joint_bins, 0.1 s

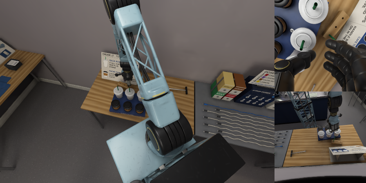R joints 4 51 -6 116 26 6 -13, 650 -107 247, 13 -6 -99, 93 -34 14, 19, tips 0 -22 176, 30 20 178, 0 20 178, -30 20 178. Torso joints 839. Base. Camera 0 169 1177, 47 -26 -84, -49 -87 0

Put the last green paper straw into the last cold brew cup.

126 131 123 119 139 134 118 31 128 128 128 128 128 128 128 128 128 128 128 128 128 128 128 128
